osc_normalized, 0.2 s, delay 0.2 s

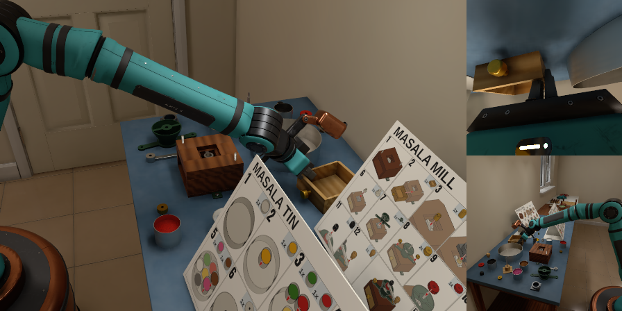R 921 -296 34, 66 3 -75, -4 100 0, 5. Camera 364 -1056 747, 34 74 -58, 91 -41 1

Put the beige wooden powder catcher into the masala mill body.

[-0.016, 0.005, 0.148, 0.000, 0.000, 0.000, 1.00]
